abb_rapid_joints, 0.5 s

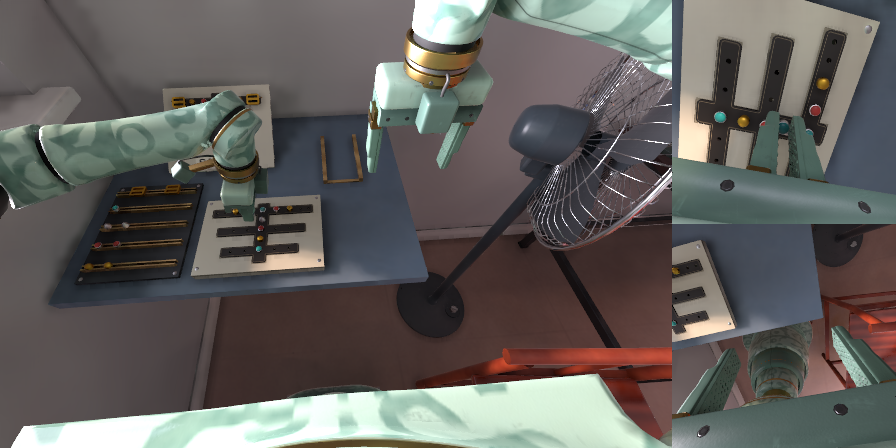R joints 104 35 -80 113 -124 125 35, 421 -127 242, 0 0 -100, 0 -100 0, 90. L joints 86 30 -92 97 -140 110 -58, 489 148 57, 1 13 -99, 100 0 1, 11. Torso joints 310. Base. Camera 148 -5 505, 55 -4 -83, -8 -100 0
T_ROB_R: MoveAbsJ [104.3,35.4,-80.2,113.3,-123.8,125.0,35.4], vmax, fine, tool0;
T_ROB_R: g_MoveTo 89.8;
T_ROB_L: MoveAbsJ [86.3,30.1,-91.7,96.6,-140.1,109.8,-58.0], vmax, fine, tool0;
T_ROB_L: g_MoveTo 11.1;
Set_torso [310.0];
Set_base [0.0,0.0,0.0];

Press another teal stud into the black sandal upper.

T_ROB_L: MoveAbsJ [83.3,18.9,-91.2,92.5,-142.8,111.3,-51.8], vmax, fine, tool0;
T_ROB_L: g_MoveTo 0.2;
Set_base [0.0,0.2,0.0];
